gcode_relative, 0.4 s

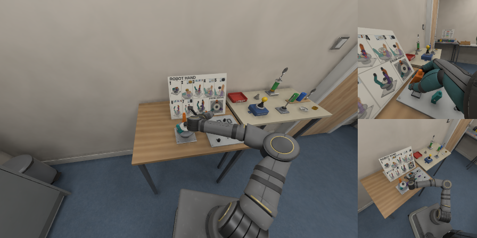R 579 93 125, 74 14 -66, 33 -93 17, 14, tips 13 27 106, 18 55 107, 3 54 109. Base. Head 9 46. Camera 20 171 635, 69 11 -72, 15 -99 0

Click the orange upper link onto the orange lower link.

G91 G1 X-18.4 Y86.5 Z32.8 A7.7 B1.2 C-1.6 S0.1
